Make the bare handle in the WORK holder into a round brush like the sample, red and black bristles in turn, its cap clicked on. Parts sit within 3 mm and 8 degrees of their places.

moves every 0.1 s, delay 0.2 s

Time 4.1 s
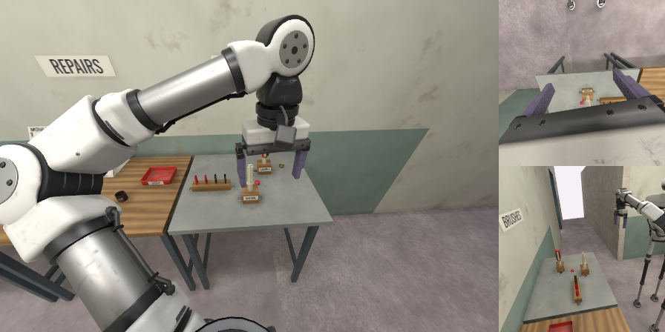C536 R513559319501600500403501476110e435535291

hold
B504501498
B515503494
B529506487
B542508481
B552510477
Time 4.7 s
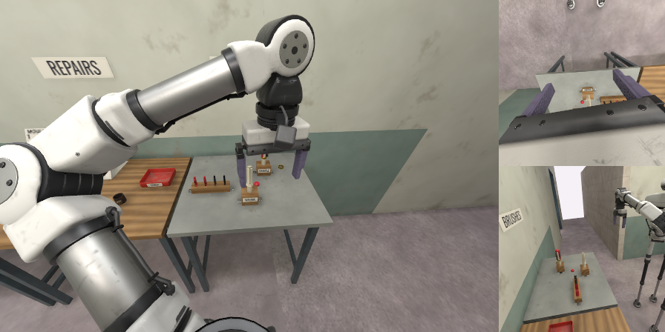C536 R513559319501600500403501476110e435536291

B558511475
B560512474
B557511475
B550510477
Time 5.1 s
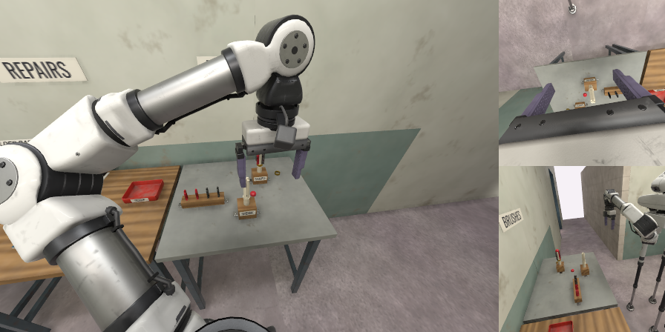C536 R513559319501600500403501476110e436535287

B541508481
B528505487
B514502494
hold
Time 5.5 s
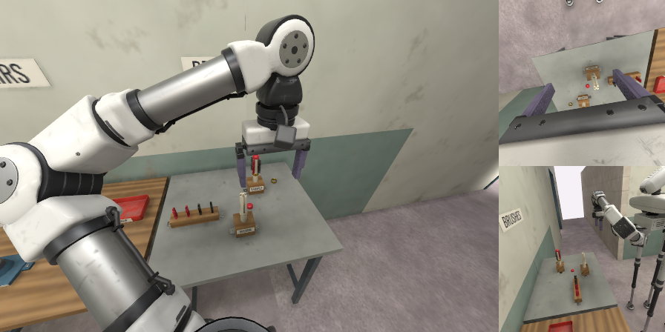C536 R514559319501600500403501476110e435535290

hold
hold
hold
hold
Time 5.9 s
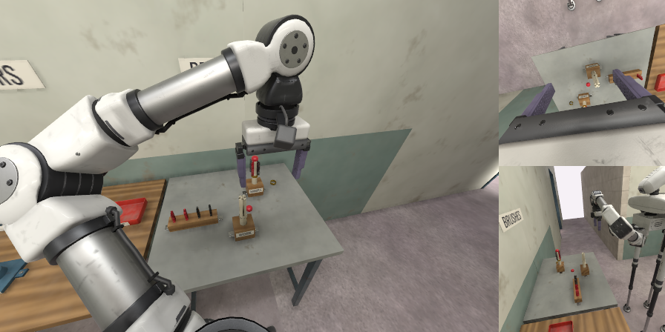C536 R513559319501600500403501476110e435535291

hold
R508507508499494500460
R516515519498487499460
R522522529497480498460e515502520
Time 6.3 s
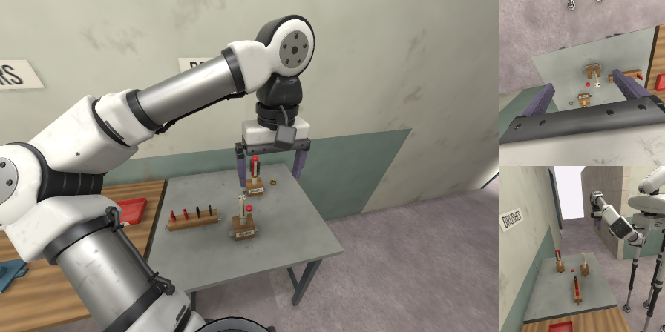C536 R516561322501600499404500470110e436535291

R525527535496474498500e517509528
R526530539495469497500e517516531
R525531541495466495460e515520529
R523531542496463494473e512517522
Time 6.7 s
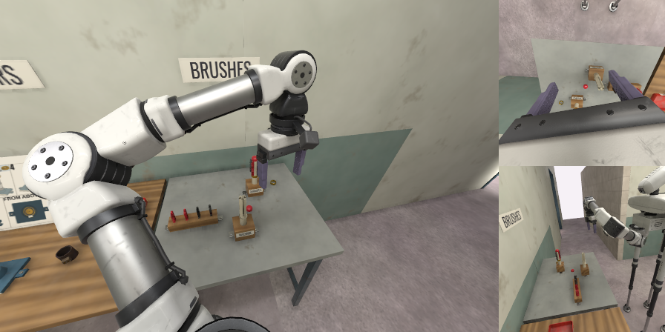C536 R524571334505600494420500441081e443538302

R521532543497461494500e510523522
R520532544498460493500e507525519
R519532545498459492500
R516531545499458492500
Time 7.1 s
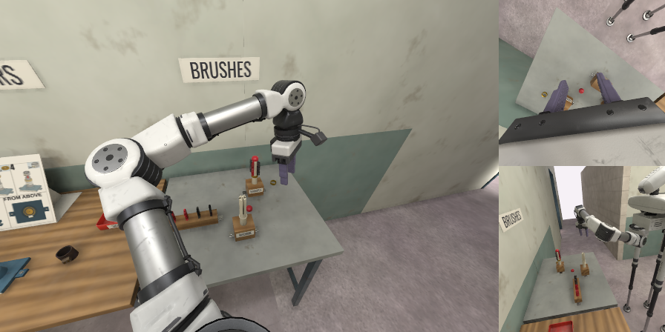C536 R534585352517598493463500407054e448547312

R514531546501457491500
R512531547502457491500
R509531548503457492500
R507531548505457492500
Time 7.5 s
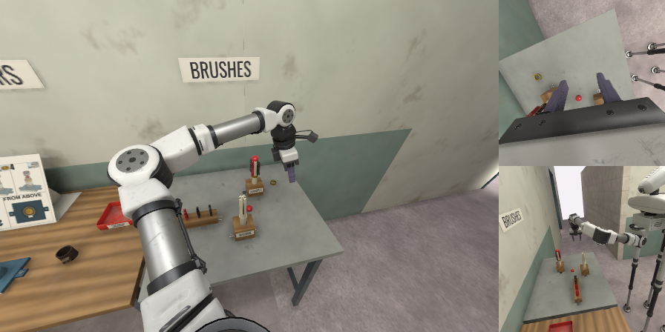C536 R540598372529596507524500403054e450551315

R505531548506458493500
R502531549507458493500
R500532550508458494500
R497533550508460496500
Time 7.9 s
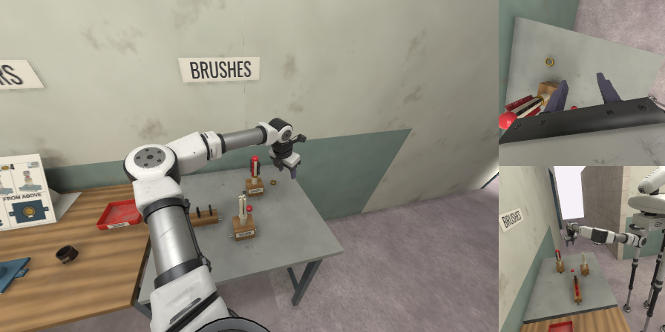C536 R542612392526592531576500435054e455551319

R495533549508461497500
R493533547508463498500
R491534545508466499500
R490534542507470500500
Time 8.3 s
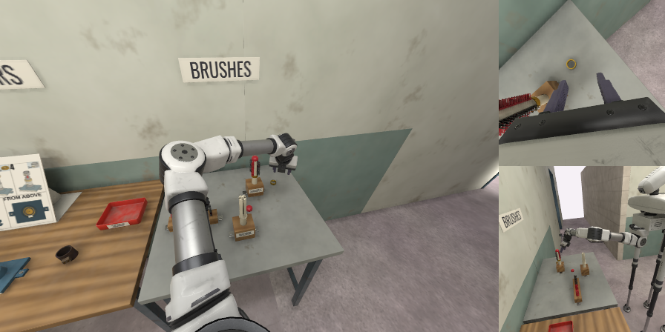C536 R540627412507587549599500486054e469554326

R489534536506474500500
R492529524505482500500
R495522512503490500500
R498512504502496500500
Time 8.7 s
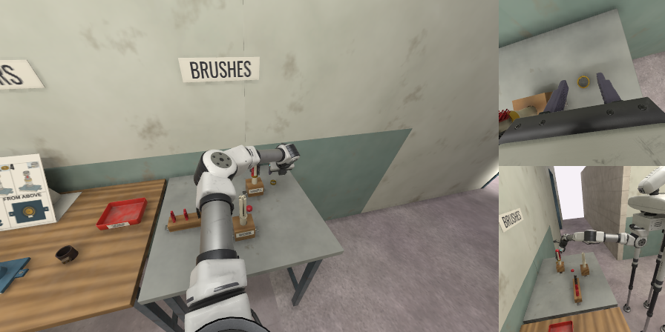C536 R536641427487583555597500523054e483565333

hold
hold
hold
R499508500
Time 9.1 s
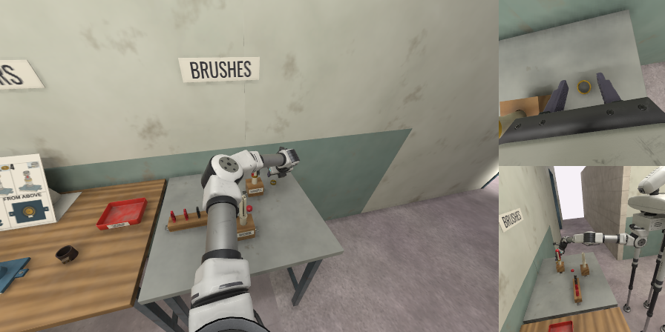C536 R535644428485582556597500526054e484567333

R499517499
R499523498
R499523498500499501500
R500519499
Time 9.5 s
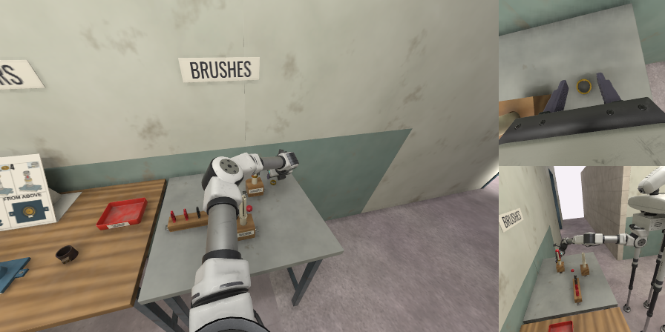C536 R535650427485582556597500526054e484570334

R500514499500500500500
R500507500
R500503500
hold
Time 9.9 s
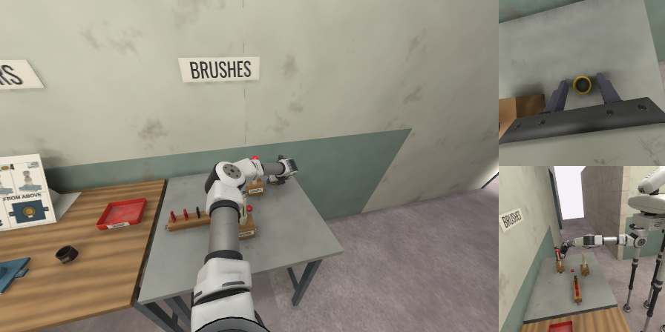C536 R535656427485582555596500527054e485574334

hold
R499500500500500500475
hold
hold
hold
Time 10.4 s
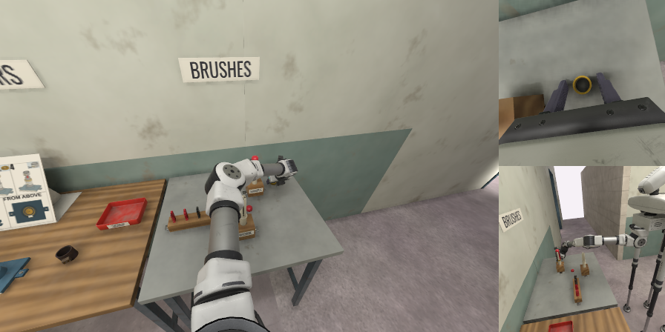C536 R535656427485582555596500527050e485574334

hold
hold
R501498499
R501487497500501500496
R501475493500503500500
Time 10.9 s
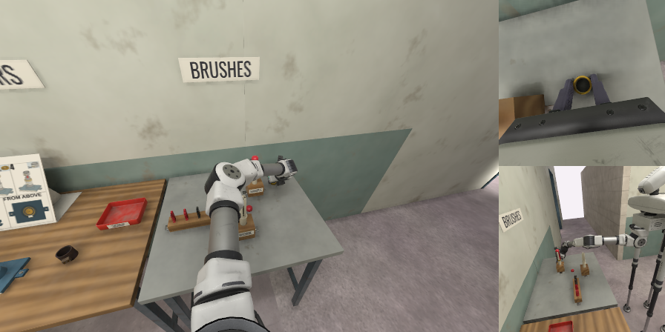C536 R535656427485582555596500527032e485574334

R501467481500506500500
R501464468500509500500
R499464460500511500500
R497466457499513500500
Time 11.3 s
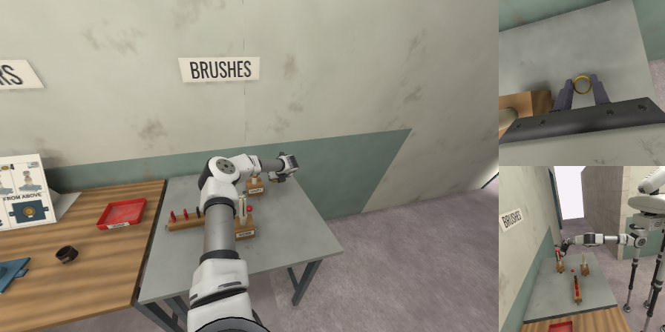C536 R535645421488582557598500520032e477563331

R494468456499514501500e458478478
R491469455499515501500e452492476
R488469456499516500500e449498473
R486469457499517500500e449504470
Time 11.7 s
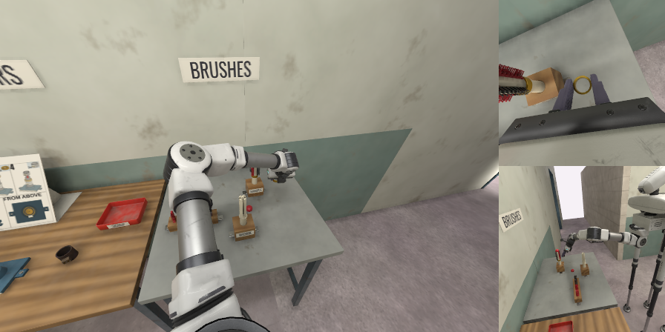C536 R534630403499582558600500501032e459553322

R483470457499517500500e453500466
R480471457499517500500e456495461
R477472458499517500500e456504459
R474472459499516500500e457509456
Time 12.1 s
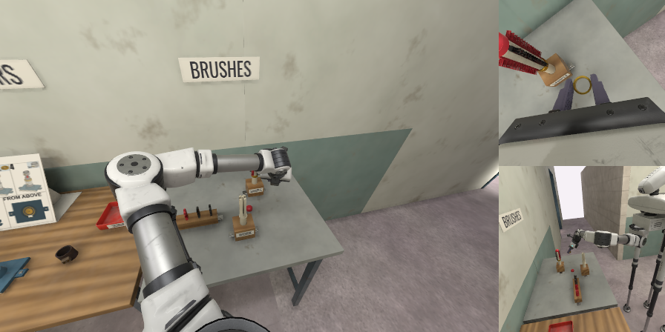C536 R527617384513582556597500477032e439552307

R471474461499516500500
R468475462499516500500
R465477463499515500500
R463480466499513500500
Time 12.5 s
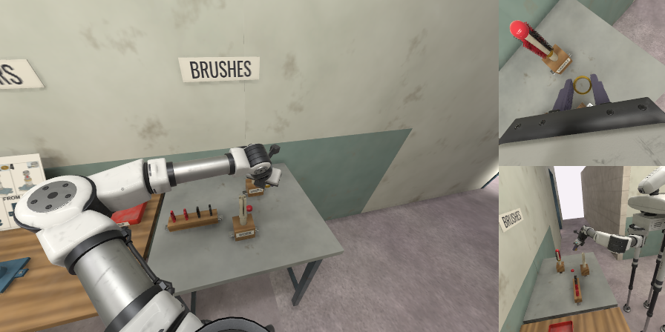C536 R516605367526582551589500455032e423554286

R463488472499511500500
R467496478499508499500
R479505487499505499500
R491511495
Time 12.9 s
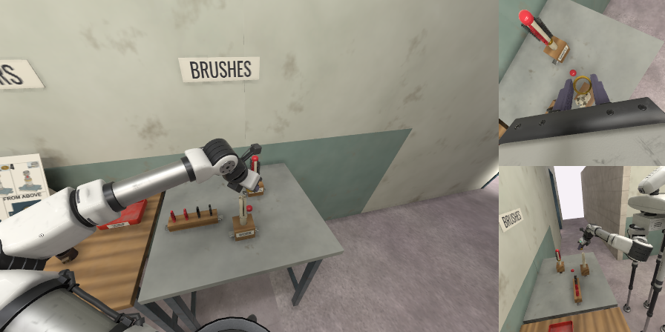C536 R501598353534582546580500440032e413561265

R498509500
hold
hold
hold
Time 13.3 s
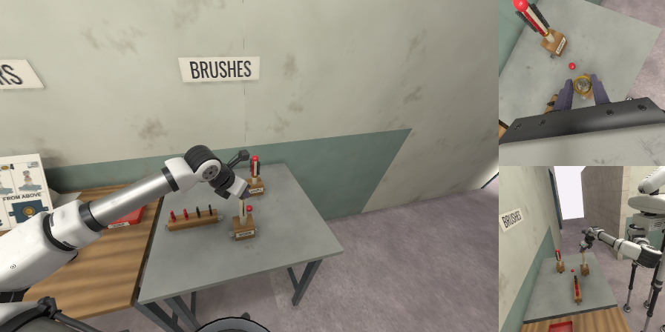C536 R497601351536582545578500438032e412564263

R501503500
R502506500
R501507500
R500506500
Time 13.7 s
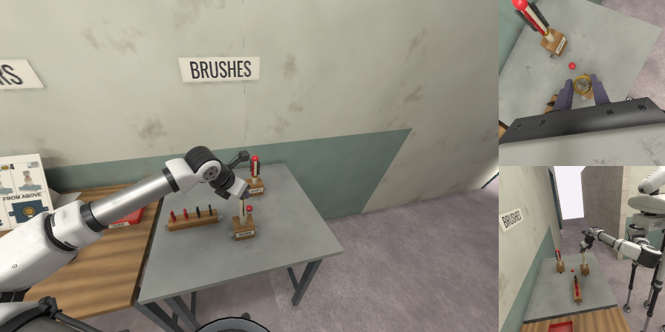C536 R498602351536582545578499438032e412565263

R500507500
R500510500
R500517500
R500525500
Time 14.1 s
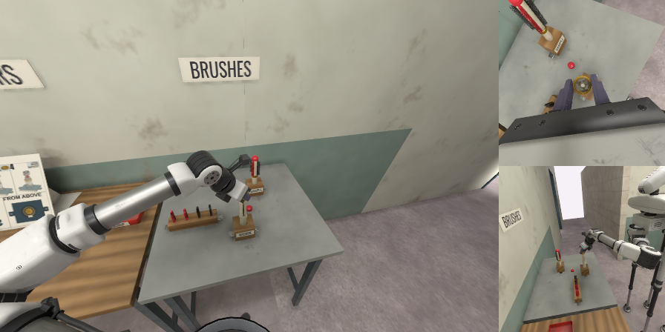C536 R498605351536582545578499438032e411566263

R499532500
R499535500
R499532500501500501500
R500528500
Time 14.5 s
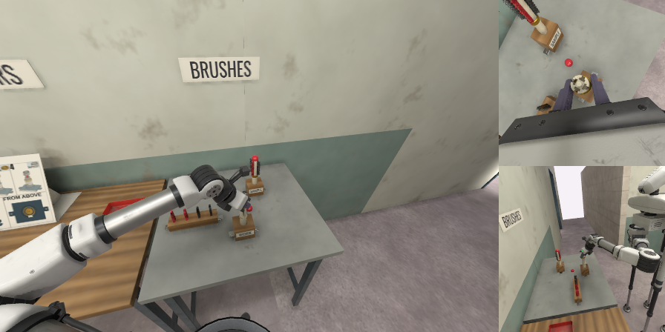C536 R498618351536582545578499438032e411572263

R500521500
R500515500
hold
R500502500
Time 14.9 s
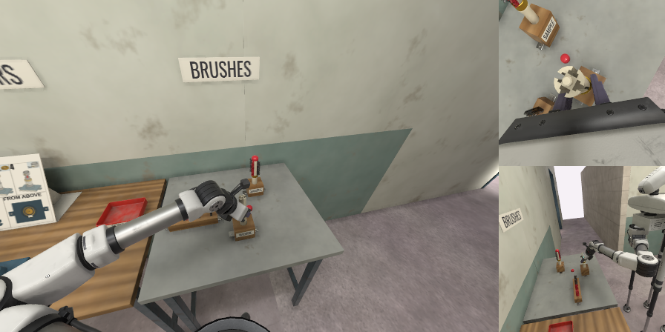C536 R498627351536582545578500438032e410576263

hold
hold
R499502500499500500513
hold
hold
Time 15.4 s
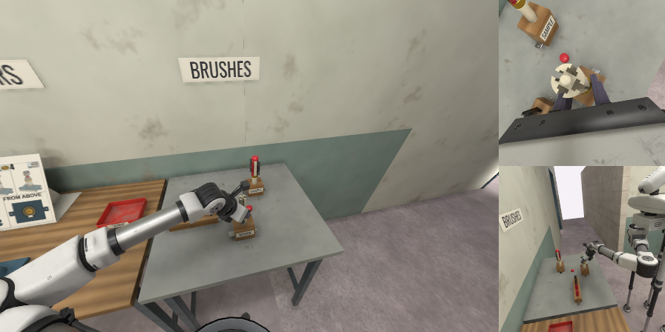C536 R498628351536582545578500438032e410577263

hold
hold
R500499500
R500497500
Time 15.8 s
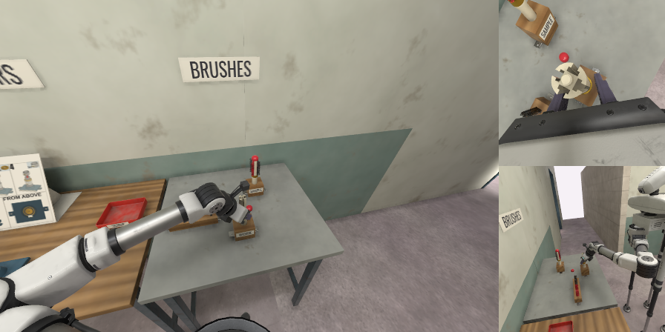C536 R498628351536582545578500438045e410577263

R500487500
R500474500
R500460500
R500452500
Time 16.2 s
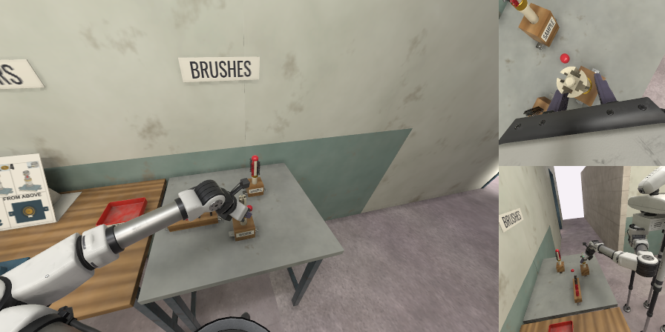C536 R498622351536582545578500438045e410574263

R495451501499498501500
R487457502498495502500
R472475504495490503500
R458495505492487505500
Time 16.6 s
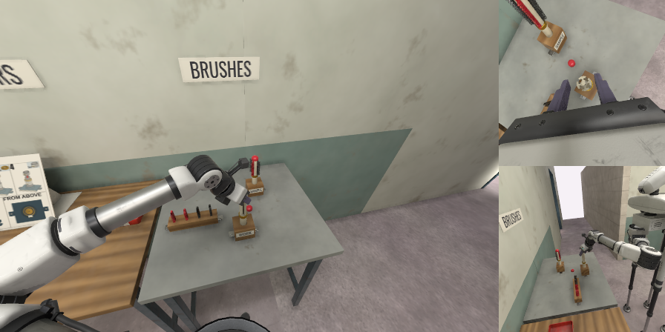C536 R495603351533583545581500441045e412563262

R455507506491485505500
R458511506491484505500
R461513505490483505500
R463514504490484504500
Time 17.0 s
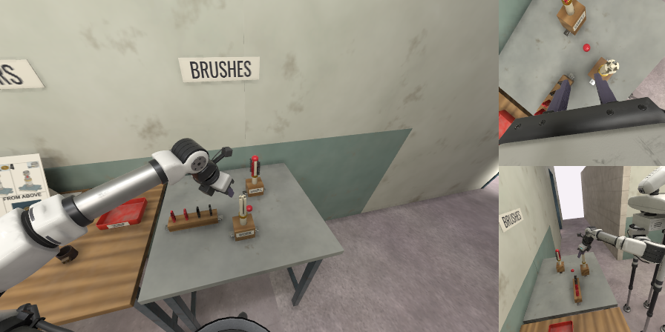C536 R477604354518590539591500459045e412557259

R465515503490484503500
R466516503490484503500
R467516503490484503500
R467517503490484502500
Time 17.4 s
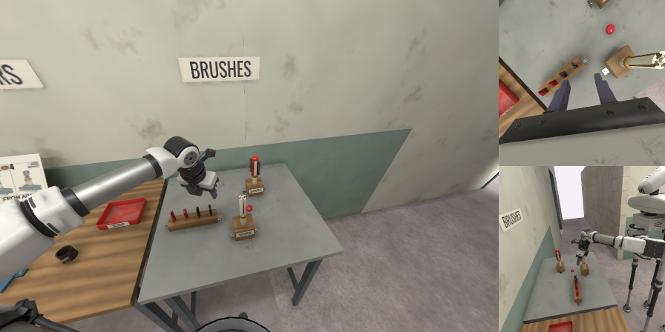C536 R462610355506596528598499482045e414553260

R467519503490484501500
R466522502490484500500
R466526502490484500500
R469529503491485499500
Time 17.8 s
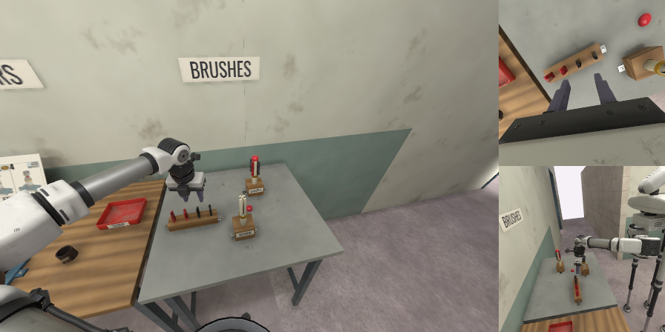C536 R447618356500599513600500506045e415553264

R479527502493489499500
R489523501496494500500
R496513500498497500500
R498504500
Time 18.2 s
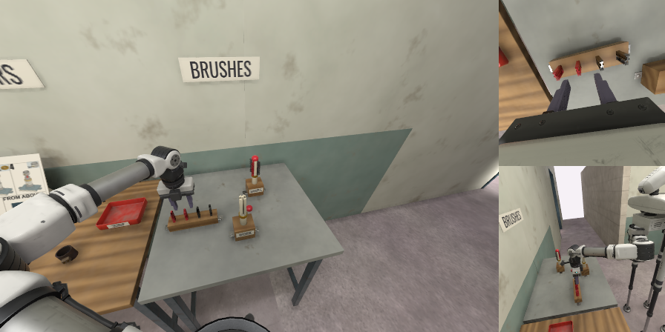C536 R438630357500600502598500522045e415558269

hold
hold
R500507501500501501478
R499515501
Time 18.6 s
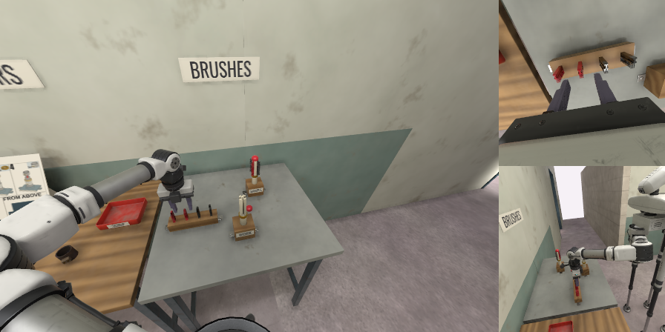C536 R437631357500600501597500523045e414558270

R499519501500501500500
R499519500
R500516500
R500514500
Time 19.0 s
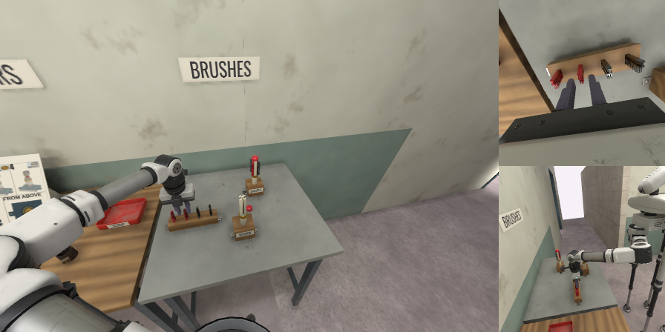C536 R437638357499600501598500522023e414562271

R500509500
hold
hold
hold
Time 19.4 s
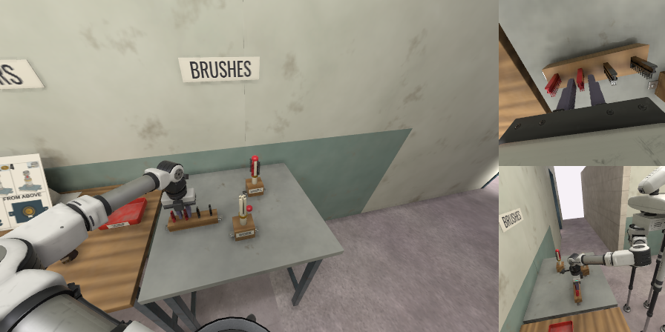C536 R437642357499600501598500522023e414564271

hold
R500500500500500500483
hold
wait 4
R500498500
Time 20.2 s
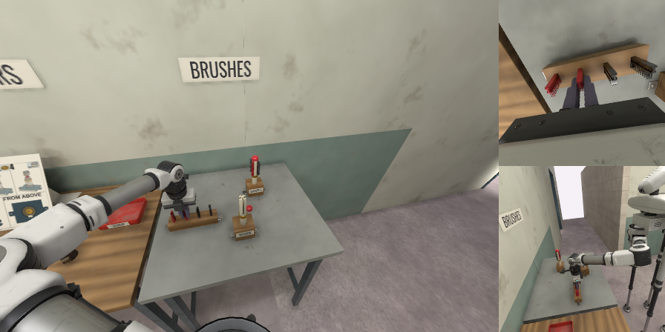C536 R437642357499600501598500522008e414564271

R500488500
R500476500
R501468499500499500500
R503465499500496500500
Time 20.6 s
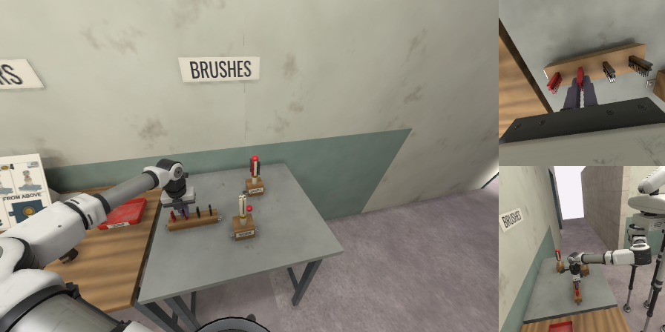C536 R437637357499600502598500522007e414561270

R512461499500488500500
R522457498500481500500e507479501
R532457497500475500500e505488504
R538460496500471499500e506489507
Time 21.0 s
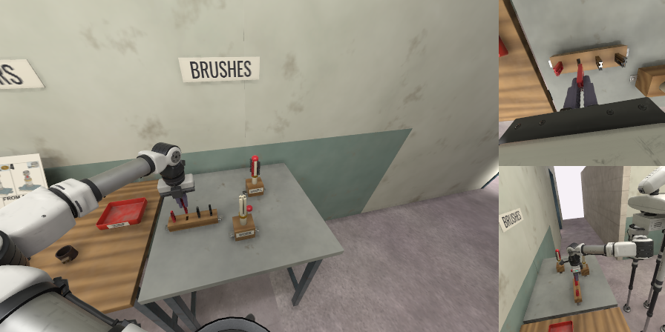C536 R442620357499600502593500538007e416552269

R541464496499468499500e507491511
R543466495499467500500e507496515
R546468495500466500500e509495518
R547470495500465500500e513485517
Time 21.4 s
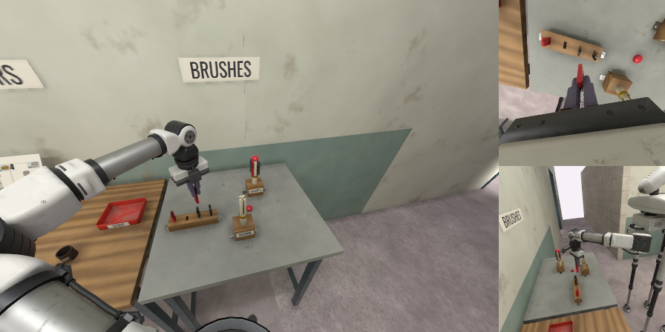C536 R459604355499600501567500575007e419549274

R548472495500465499500e514487519
R549473495500466499500e516488521
R550476495500467499500e517492524
R550480495500470500500e520487523
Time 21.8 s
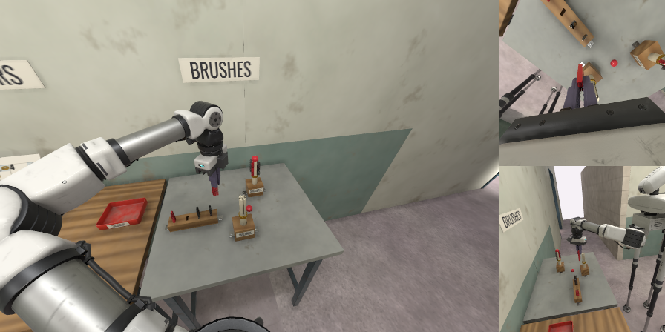C536 R479592353499600501522500598007e425544282

R548487495500475499500e520489522
R542495496500480499500e517498523
R527505498500487499500e509506518
R512512499500494500500e503506509
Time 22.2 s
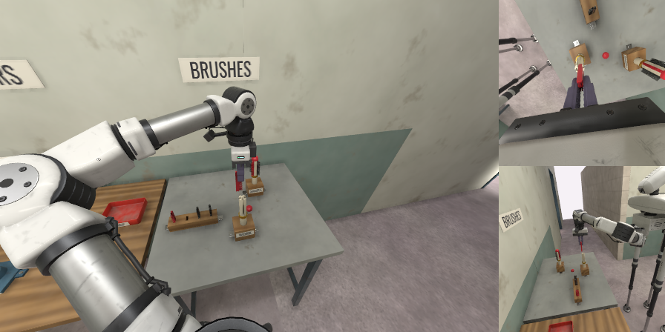C536 R499586351500600500484500599007e433540292

R503509499500498500500
hold
hold
R498502501
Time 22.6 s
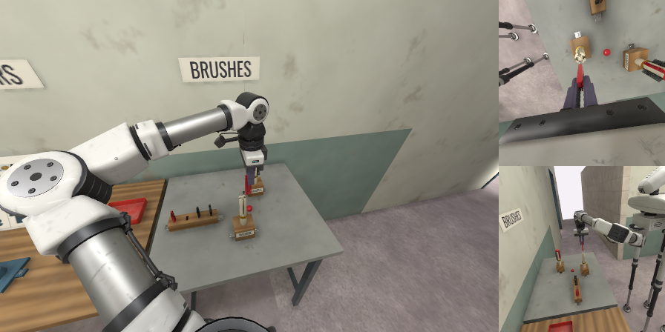C536 R503589351500600500478500598007e433542294

R497504502
R497506501
R499506500
R500506500
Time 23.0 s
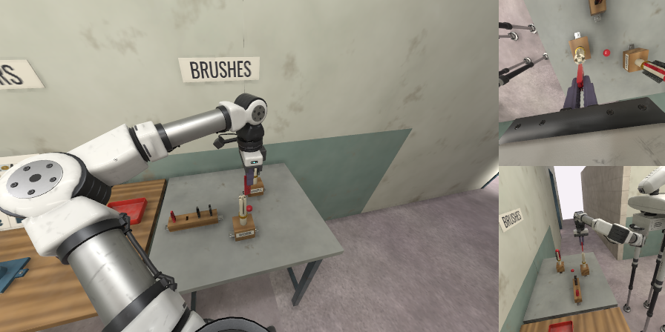C536 R502590351500600500478500598007e433542294

R500506500500499500500
R500507500
R500507500
hold
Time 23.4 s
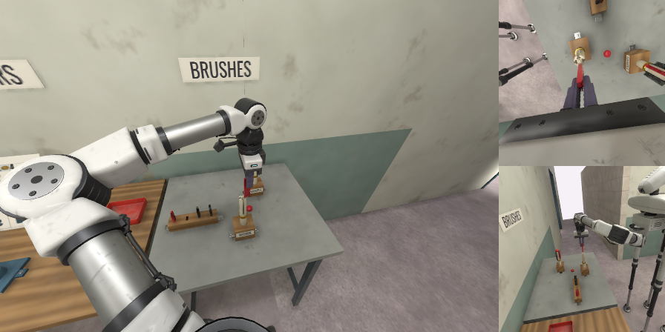C536 R502593351500600500477500597007e432543294

hold
R500500500
hold
R500502500
R500510500
R500519500
